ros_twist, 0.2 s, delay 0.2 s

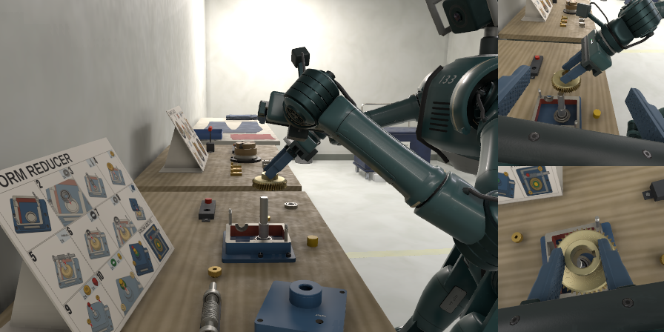R 503 99 182, 68 17 -71, 25 -97 0, 39. L 428 273 314, 22 -94 -27, -97 -18 -16, 110. Base. Camera 334 1078 392, 22 -96 -20, -98 -22 1

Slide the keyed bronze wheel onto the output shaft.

right_twist: {linear: {x: 0.008, y: 0.032, z: -0.047}, angular: {x: 0.00, y: 0.00, z: 0.00}}
right_gripper: {position: 0.030}
left_twist: {linear: {x: 0.000, y: 0.000, z: 0.000}, angular: {x: 0.00, y: 0.00, z: 0.00}}
left_gripper: {position: 0.110}
cmd_vel: {linear: {x: 0.000, y: 0.000}, angular: {z: 0.00}}
